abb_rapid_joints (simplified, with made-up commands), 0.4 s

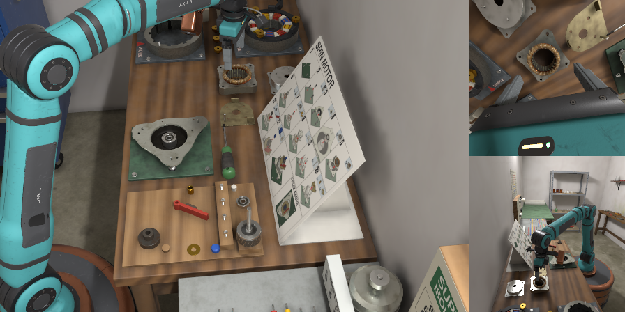R joints -20 17 83 0 80 -115, 784 263 919, 0 -1 -100, -71 -71 0, 102. Camera 233 -841 1801, 30 62 -73, 89 -46 -1
MoveAbsJ [-20.1,17.0,82.7,-0.3,80.2,-114.9], v10, fine, tool0;
g_MoveTo 101.5;

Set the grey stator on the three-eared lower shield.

MoveAbsJ [-20.2,18.3,84.9,-0.2,76.6,-114.6], v100, fine, tool0;
